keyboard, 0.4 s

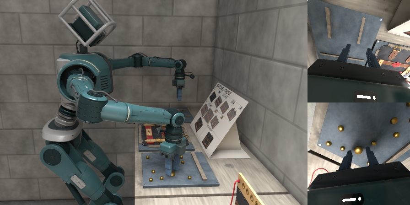R 80 513 889, 1 100 0, 62 0 79, 41. L 165 410 1588, 0 100 -1, 6 -1 -100, 48. Base. Camera 539, 0 27 96, 100 -2 0

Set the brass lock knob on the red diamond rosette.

R> f9 e1
